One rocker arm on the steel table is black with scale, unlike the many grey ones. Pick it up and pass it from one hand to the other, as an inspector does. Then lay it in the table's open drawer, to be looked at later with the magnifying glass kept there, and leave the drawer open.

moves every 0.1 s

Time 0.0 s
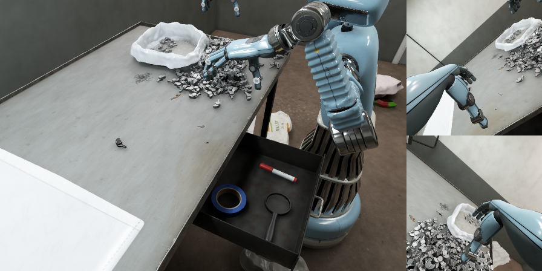C542 R516590523500600500411500545108t516523626i525655627m507655627r489656622l472656603e593567565 L521600416500600500589500455108t516477626i525345627m507345627r489344622l472344603e590614376

hold
hold
R501500500 Lr500512503l500503502
Lr499548501l502530515
L501499500i501500500r500578477l507571508
Lr502572450l509585471
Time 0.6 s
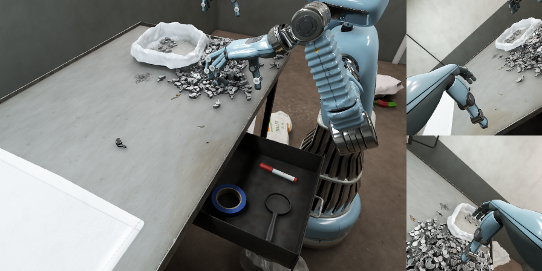C542 R516590523500600500411500545108t516523626i525655627m507655627r489656622l472656603e593567565 L521600416500600500589500455108t516477626i525345627m507345627r488414611l477402617e590614376

Lr502539454l504556448
Ll502519460
Lr501501496l500501481
Lt500501499r500501497l501501493
Lt500500499l501500495
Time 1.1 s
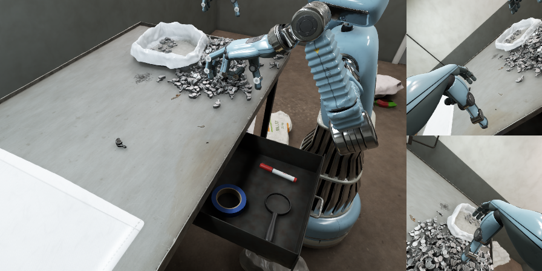C542 R516590523500600500411500545108t516523626i525655627m507655627r489656622l472656603e593567565 L521600416500600500589500455108t516477626i526345627m507345627r490437574l479439564e590614376

Rr500488503l500497502
Rr499453501l502470515 Lt500501500l501500499
Ri501500500r500422477l507429508 Lr500500499
Rr502428450l509415472
Rr502461454l504444448
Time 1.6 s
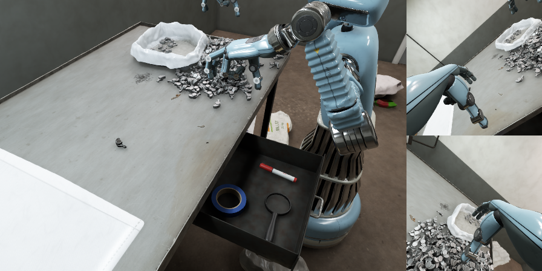C542 R516590523500600500411500545108t516523626i526655627m507655627r489568587l479568596e593567565 L521600416500600500589500455108t516477626i526345627m507345627r490437572l479439563e590614376

Rr502488474l502480460
Rr501498493l500498481
Rt500499499r500499497l501499493 Lt500499500i500501500m500501500
Rt500500499l501501496 L493503500500498500500t500492502i500512500m500512500
Rl501500498 L481508500500494500500t500490502
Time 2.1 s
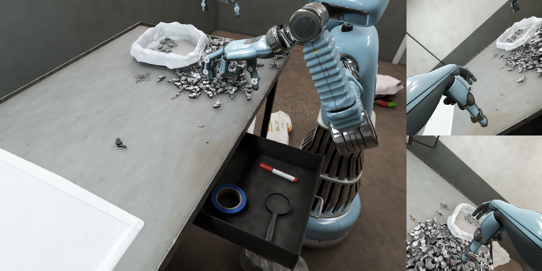C542 R517590523500600500411500545108t516524626i526655627m507655627r490563572l479561564e593567565 L518601416500600500590500457104t516473627i526353628m506352627r490437572l479439563e590614376

Rt500499500 L469512500501490501500t500490500i500511500m500512500
Rl501500499 L461515499501488501500t500489499i500512500m500512500
L457518499501486501500t500490499i500512500m500512500
L455519499501485502500t500493500i500512500m500512500
L454519499501485502500i500512500m500512500
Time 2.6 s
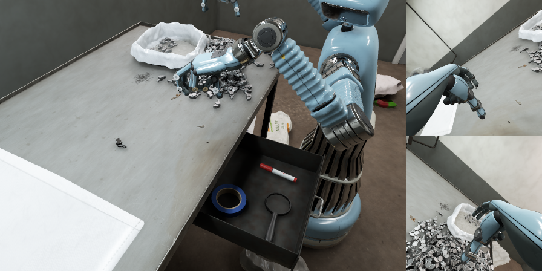C542 R516590523500600500411500545108t516523626i526655627m507655627r490563572l479561563e593567565 L496610416499600502598501480071t516459628i526372627m506372627r490437572l479439563e586611378

L453519498501485502500t500496499i500512500m500512500
L453519499501485502500t500490500i500505500m500505500
L453519499501484502500t500488500i500505500m500505500
L454519499501484503500t500488500
L454519499501485503500t500499500i500501500m500501500
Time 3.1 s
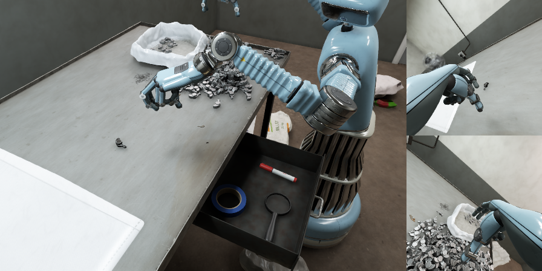C542 R516590523500600500411500545108t516523626i526655627m507655627r490563572l479561563e593567565 L470621415497600504600503508047t516445628i526382627m506382627r490437572l479439563e575603385

L453518499501485502500t500496500i500504499m500504499r500500498l501500499
L453519499501485502500t500495500i500501500m500501500r500500499l501500500
L453519499501485502500t500495499
L453519499501484503500t500499500
L455520500501485503500t500496500i499503500m500503500r500500498l501500499
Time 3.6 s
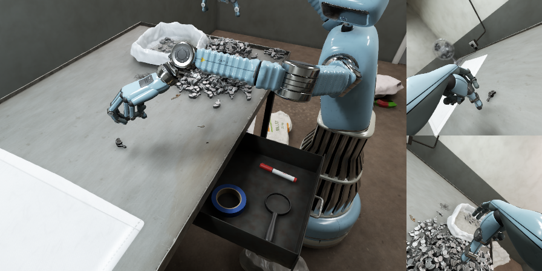C542 R516590523500600500411500545108t516523626i526655627m507655627r490563572l479561563e593567565 L444632415494600505593504536041t516441627i526383627m506383627r491437571l480439562e558594403

L457521499501486502500t500498500i500499500m500499500r500499500l501500500
L464521499500488502500r500500501e468505552
L475521500500492502500
L487514500500495502500l500500501
L495507499
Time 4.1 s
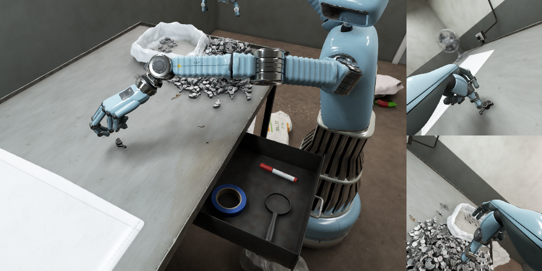C542 R516590523500600500411500545108t516523626i526655627m507655627r490563572l479561563e593567565 L431642414492600505587504550040t516439627i526383627m506382627r491437572l479439563e544597425

R501499500
hold
Ll501500500
L501506501
L501516501
R500500500 L501523500
